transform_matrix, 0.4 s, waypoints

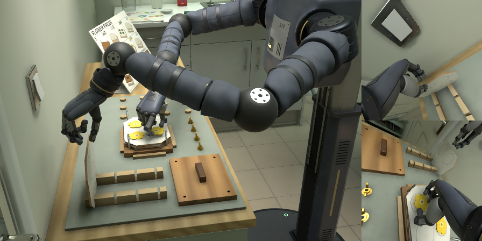R 511 31 53, 0 0 -100, 60 80 0, 26, tips 16 19 106, 16 76 108, 6 43 69, -10 41 61, -21 40 55. L 702 251 182, 0 0 -100, -100 2 0, 14, tips 15 -33 124, 24 -62 125, 6 -61 125, -10 -40 66, -21 -39 60. Base. Camera 594 1087 635, -13 -88 -46, -99 17 -3
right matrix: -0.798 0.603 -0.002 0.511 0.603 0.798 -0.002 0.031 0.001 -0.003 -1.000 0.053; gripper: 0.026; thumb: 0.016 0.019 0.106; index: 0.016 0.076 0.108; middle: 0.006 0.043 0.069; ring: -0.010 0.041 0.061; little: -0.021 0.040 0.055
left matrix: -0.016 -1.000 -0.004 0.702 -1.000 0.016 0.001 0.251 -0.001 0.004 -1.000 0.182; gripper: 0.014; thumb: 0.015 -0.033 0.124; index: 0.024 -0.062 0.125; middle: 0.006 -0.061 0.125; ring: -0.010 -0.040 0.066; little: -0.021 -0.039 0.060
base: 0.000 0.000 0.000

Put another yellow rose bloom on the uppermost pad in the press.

right matrix: -0.798 0.603 -0.002 0.511 0.603 0.798 -0.001 0.031 0.001 -0.003 -1.000 0.047; gripper: 0.011; thumb: 0.016 0.021 0.106; index: 0.016 0.073 0.107
left matrix: -0.016 -1.000 -0.005 0.702 -1.000 0.016 0.001 0.251 -0.001 0.005 -1.000 0.182; index: 0.024 -0.062 0.126; little: -0.021 -0.039 0.059
